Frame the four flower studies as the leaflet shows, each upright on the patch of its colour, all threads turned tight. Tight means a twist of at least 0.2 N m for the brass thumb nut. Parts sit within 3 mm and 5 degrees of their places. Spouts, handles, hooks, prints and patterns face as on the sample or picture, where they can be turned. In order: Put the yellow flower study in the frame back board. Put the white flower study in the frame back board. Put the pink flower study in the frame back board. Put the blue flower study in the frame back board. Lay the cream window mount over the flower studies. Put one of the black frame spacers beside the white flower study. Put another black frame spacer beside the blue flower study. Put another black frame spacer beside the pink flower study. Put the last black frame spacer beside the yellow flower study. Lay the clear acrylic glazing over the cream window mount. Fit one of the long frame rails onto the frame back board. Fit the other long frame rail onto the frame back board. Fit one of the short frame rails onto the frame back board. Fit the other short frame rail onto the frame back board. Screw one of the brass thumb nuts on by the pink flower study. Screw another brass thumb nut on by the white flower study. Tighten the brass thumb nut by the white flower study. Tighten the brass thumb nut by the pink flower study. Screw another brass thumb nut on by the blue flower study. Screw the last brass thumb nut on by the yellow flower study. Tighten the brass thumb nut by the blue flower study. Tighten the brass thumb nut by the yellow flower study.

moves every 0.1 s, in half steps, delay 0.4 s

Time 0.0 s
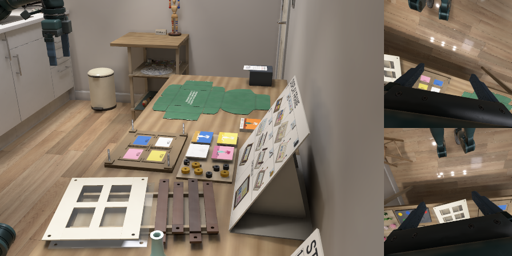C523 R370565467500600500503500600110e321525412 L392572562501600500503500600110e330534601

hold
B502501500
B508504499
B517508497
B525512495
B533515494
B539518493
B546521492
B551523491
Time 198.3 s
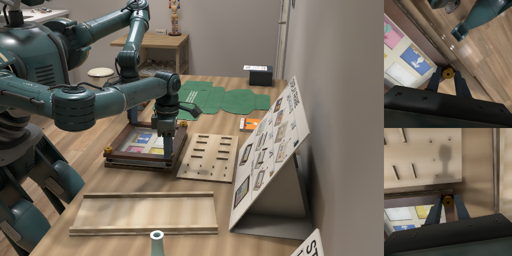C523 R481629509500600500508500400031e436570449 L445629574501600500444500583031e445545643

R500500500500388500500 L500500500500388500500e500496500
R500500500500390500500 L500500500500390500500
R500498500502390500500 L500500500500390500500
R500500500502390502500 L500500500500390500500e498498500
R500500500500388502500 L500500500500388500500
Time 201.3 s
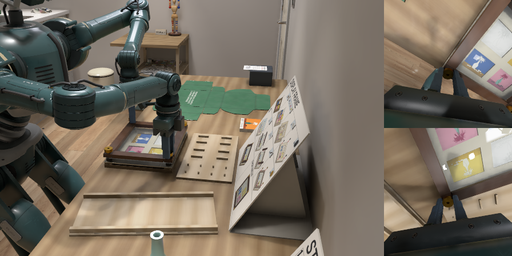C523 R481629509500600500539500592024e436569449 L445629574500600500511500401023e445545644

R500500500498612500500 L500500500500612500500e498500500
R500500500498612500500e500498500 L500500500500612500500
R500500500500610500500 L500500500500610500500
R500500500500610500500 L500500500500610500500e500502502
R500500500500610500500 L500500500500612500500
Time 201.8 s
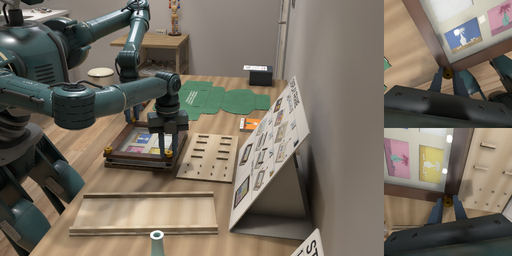C523 R481629509500600500599500514024e436569449 L445629574500600500420500440023e445545643

R500500500500610500500 L500500500500612500500e500498498
R500500500498612500500 L502500500500612500500
R500500500498612500500 L502500500500610500500e500498500
R500500500500612500500 L502500500500610500500
R500500500500610500500 L502500500500610500500e500498500
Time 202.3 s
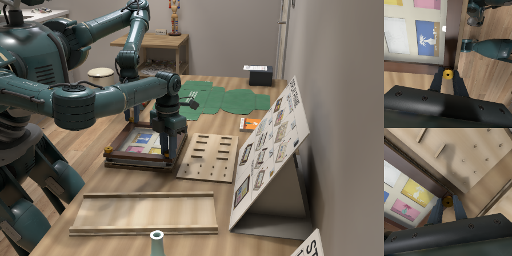C523 R481629509500600500562500421024e436570449 L445629574501600500408500539023e445545643

R500500500500610500500 L502502500500612500500
R500500500498612500500e500496500 L502502500500612500500
R500502500498610500500 L502502500500610500500e500498500
R500502500498612500500 L502502500500612500500
R500502500500612500500 L502502500500612500500
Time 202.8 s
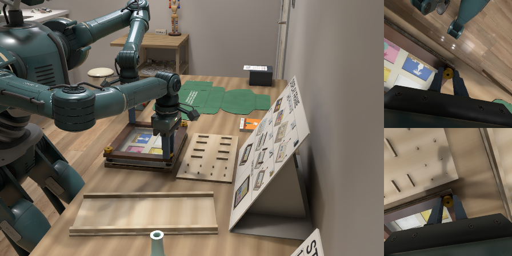C523 R481629510500600500463500407024e436570449 L445629574501600500487500599023e445545643

R500502500500610500500 L502502500500610500500e500498500
R500502500500602500500 L502502500500602500500
R500502500500564500500 L502502500500564500500
hold
R500502498500504500500 L502502500500504500500
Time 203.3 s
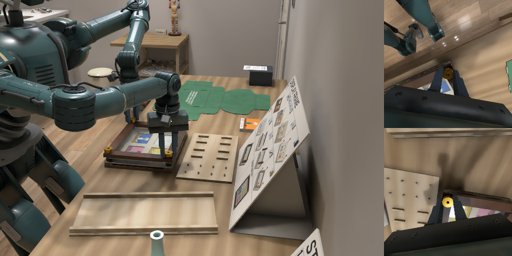C523 R481629510500600500401500486023e436570449 L445629574500600500580500560023e445545644

hold
hold
R500502500500454500510 L502500500500452500510
R500502500500406500508 L502500500500406500508e500498500
R500500500500390500500 L500502500500388500500
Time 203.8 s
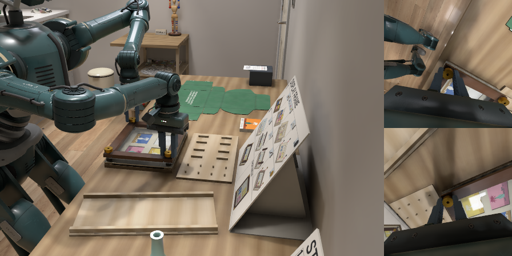C523 R481629510500600500406500534023e436571449 L445629574500600500599500514023e445545643

R500498500500388500500 L498500500500386500500e500498498
R500500500500388500500 L498500500500390500500
R500500500500390500500 L500500500500390500500
R500500500500390500500 L500500500500388500500e500498498
R500500500500388500500 L500500500500388500500
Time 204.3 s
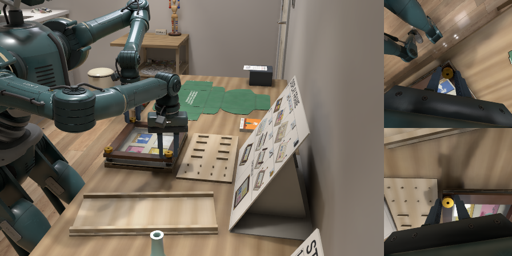C523 R481629509500600500402500481031e436571449 L445629574500600500577500564031e445545643

R500500500500388500500 L500500500500390500500
R502500500500390500500 L500500500500390500500e500498500
R502500500502388500500 L500500500500388500500
R500500500502390500500 L500500500500388500500
R498500500500390500500 L500500500500390500500e500498500
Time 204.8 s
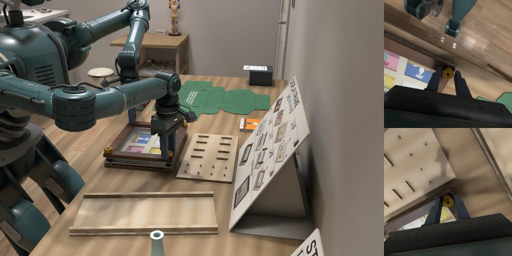C523 R481629510500600500468500405031e436570449 L445629574500600500483500599031e445545643

R500500500500388500500 L500500500500388500500
R500500500500388500500 L500500500500388500500e500496498
R500500500500390500500 L500502500500390500500
R500498500500390500500 L500500500500390500500
R500500500500388500500 L500500500500388500500e500498498
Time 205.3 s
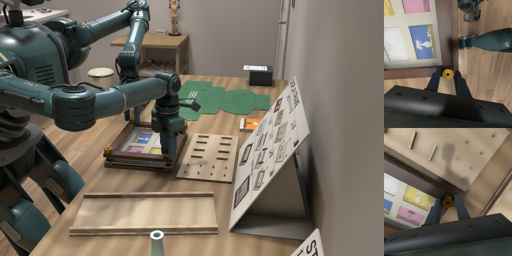C523 R481629510500600500565500424031e436570449 L445629574500600500406500535031e445545644

R500500500500388500500 L500500500500388500500
R500500500500390502500 L500500500500390500500
R500500500500390502500 L500500500500390500500e500496498
R500500500500390500500 L500500500500390500500
R500500500502388500500 L500500500500388500500
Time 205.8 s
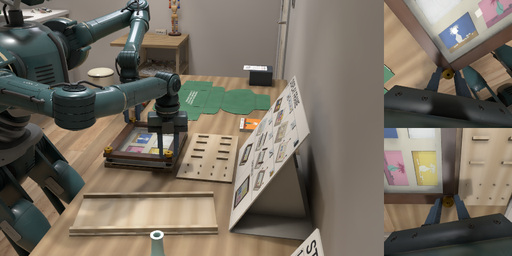C523 R481629510500600500598500519031e436570449 L445629574500600500423500436031e445545644

R500500500502388500500 L500500500500388500500
R500500500500390500500 L500500500500390500500e501496496
R500500500500390500500 L500500500500390500500
R500500500500388500500 L500500500500388500500
R500500500500396500500 L500500500500396502500e500500500
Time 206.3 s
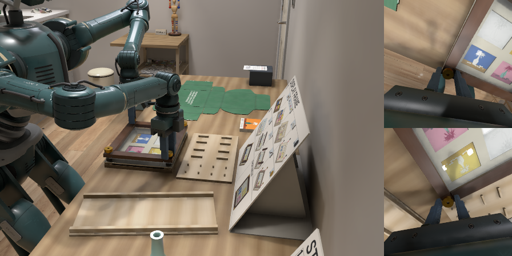C523 R481629510500600500533500594031e436569449 L445629574501600499516499401031e445545644

R500500500500436500500 L500500500500436502500
L500500500500476500500
R500500500500496500500 L500500500
hold
hold
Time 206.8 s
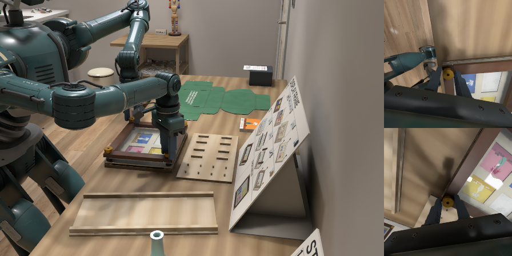C523 R481629510500600500437500578031e436569449 L445629574500600500593499462031e445545644

R500500500500548500489 L500500500500548500489
R500500500500594500500e500494502 L500500500500594500500e500496498
R500500500500610500500 L500500500500610500500
R500500500500612500500 L500500500500610500500
R500500500500610500500 L500500500500610500500e502500498
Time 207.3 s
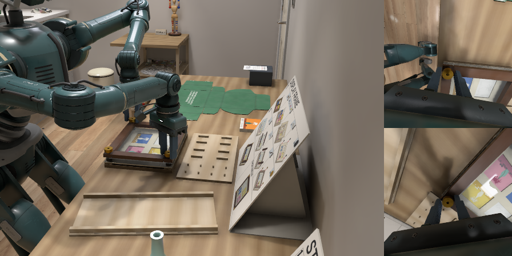C523 R481629510500600500429500570031e436569449 L445629574500600500596499473031e445545644

R500500500500610500496 L500500500500612498496
R500500500500612500500 L500500500500612498500
R500500500500612500500 L500500500500610500500e500498498
R500500500500610500500 L500500500500612500500
R500500500500612500500 L500500500500612500500
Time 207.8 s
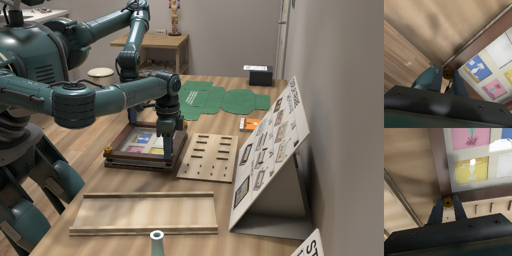C523 R481629509500600500518500598023e436569449 L445629574500600500532500405023e445545643

R500500500498612500500 L500500500500610500500e500498498
R500500500500610500500 L500500500500612500500
R500500500500610500500e500496500 L500500500500612500500
R500500500500612500500 L500500500500612500500
R500500500500610500500 L500500500500610500500
